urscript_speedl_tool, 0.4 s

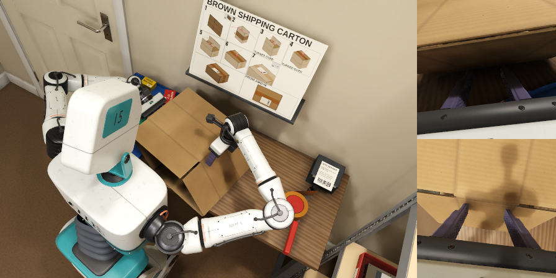R 136 1134 644, -13 99 11, 66 0 75, 80. L -43 1248 815, 66 46 -59, -66 0 -75, 60. Base. Camera 1293, 8 84 53, 100 -9 0

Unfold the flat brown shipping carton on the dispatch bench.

speedl(in_tool([-0.157, 0.002, -0.110, 0.00, 0.08, 0.00]), a=5) # right
rq_move(96) # right
speedl(in_tool([0.052, 0.015, 0.002, 0.00, 0.16, 0.00]), a=5) # left
rq_move(135) # left
set_base([0.000, 0.000, 0.000])
